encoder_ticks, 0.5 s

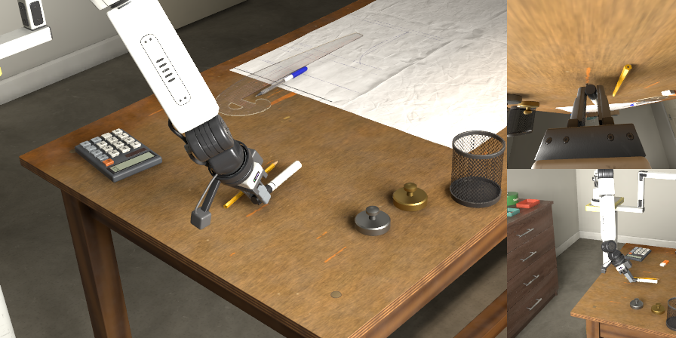R joints -24 70 83 64 36 -133, 536 298 26, -10 54 -84, -98 -18 0, 15. Camera 1405 -488 777, -64 57 -51, 70 71 -8
1777,2850,2995,2781,2460,531,15

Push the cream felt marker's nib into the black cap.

1777,2867,2982,2786,2458,525,0
